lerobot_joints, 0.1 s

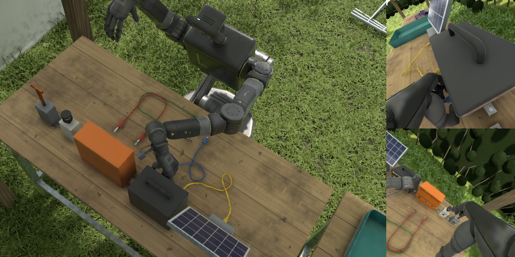R joints 167 22 -84 50 -82 115 -149, 466 -192 453, 0 0 -100, 100 0 0, 96, tips 15 -12 123, 21 106 124, 4 106 125, -13 107 122, -28 104 102. L joints 120 9 -93 49 70 -104 129, 722 140 46, 26 -18 -95, -5 -98 17, 17, tips 17 -24 106, 17 -68 108, 7 -44 68, -10 -41 59, -21 -40 54. Torso joints 108. Base. Camera 1233 537 1527, -45 -24 -86, -56 83 6
{"right_j1.pos": 167.4, "right_j2.pos": 22.4, "right_j3.pos": -83.8, "right_j4.pos": 50.3, "right_j5.pos": -82.1, "right_j6.pos": 115.4, "right_j7.pos": -149.0, "right_grip.pos": 100, "right_thumb_x.pos": 14.9, "right_thumb_y.pos": -12.0, "right_thumb_z.pos": 123.1, "right_index_x.pos": 21.1, "right_index_y.pos": 105.6, "right_index_z.pos": 124.2, "right_middle_x.pos": 3.9, "right_middle_y.pos": 106.3, "right_middle_z.pos": 125.3, "right_ring_x.pos": -12.5, "right_ring_y.pos": 106.7, "right_ring_z.pos": 121.6, "right_little_x.pos": -28.2, "right_little_y.pos": 104.3, "right_little_z.pos": 102.2, "left_j1.pos": 120.4, "left_j2.pos": 8.8, "left_j3.pos": -93.0, "left_j4.pos": 49.2, "left_j5.pos": 70.3, "left_j6.pos": -103.6, "left_j7.pos": 128.7, "left_grip.pos": 18, "left_thumb_x.pos": 16.6, "left_thumb_y.pos": -23.9, "left_thumb_z.pos": 106.2, "left_index_x.pos": 17.1, "left_index_y.pos": -68.2, "left_index_z.pos": 107.7, "left_middle_x.pos": 6.5, "left_middle_y.pos": -43.7, "left_middle_z.pos": 67.6, "left_ring_x.pos": -9.8, "left_ring_y.pos": -41.4, "left_ring_z.pos": 58.5, "left_little_x.pos": -21.5, "left_little_y.pos": -39.5, "left_little_z.pos": 53.8, "t1.pos": 108.4, "forward.pos": 0.0, "left.pos": 0.0, "turn_left.pos": 0.0}

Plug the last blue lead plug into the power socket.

{"right_j1.pos": 167.4, "right_j2.pos": 22.4, "right_j3.pos": -83.8, "right_j4.pos": 50.4, "right_j5.pos": -82.0, "right_j6.pos": 115.4, "right_j7.pos": -149.0, "right_grip.pos": 100, "right_thumb_x.pos": 14.9, "right_thumb_y.pos": -12.0, "right_thumb_z.pos": 123.1, "right_index_x.pos": 21.1, "right_index_y.pos": 105.6, "right_index_z.pos": 124.3, "right_middle_x.pos": 3.9, "right_middle_y.pos": 106.3, "right_middle_z.pos": 125.3, "right_ring_x.pos": -12.6, "right_ring_y.pos": 106.7, "right_ring_z.pos": 121.6, "right_little_x.pos": -28.2, "right_little_y.pos": 104.3, "right_little_z.pos": 102.2, "left_j1.pos": 120.6, "left_j2.pos": 9.1, "left_j3.pos": -92.8, "left_j4.pos": 49.8, "left_j5.pos": 70.4, "left_j6.pos": -104.0, "left_j7.pos": 128.9, "left_grip.pos": 17, "left_thumb_x.pos": 16.7, "left_thumb_y.pos": -25.4, "left_thumb_z.pos": 106.7, "left_index_x.pos": 16.8, "left_index_y.pos": -68.6, "left_index_z.pos": 107.4, "left_middle_x.pos": 6.5, "left_middle_y.pos": -43.7, "left_middle_z.pos": 73.6, "left_ring_x.pos": -9.8, "left_ring_y.pos": -38.4, "left_ring_z.pos": 62.5, "left_little_x.pos": -21.7, "left_little_y.pos": -39.4, "left_little_z.pos": 55.1, "t1.pos": 108.4, "forward.pos": 0.2, "left.pos": -0.1, "turn_left.pos": 0.0}
